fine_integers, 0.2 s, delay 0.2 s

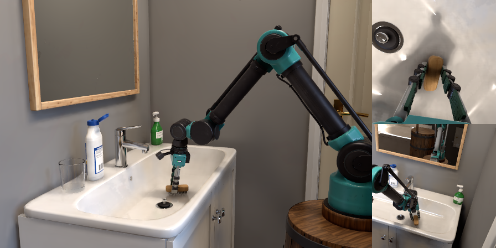R 766 351 737, 23 3 -97, 93 -32 21, 36. Camera -488 933 1228, 88 -45 -16, -45 -89 0
76572,35056,73748,24439,17666,3159,3603

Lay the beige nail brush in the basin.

76586,35033,73688,24434,17665,3162,5018
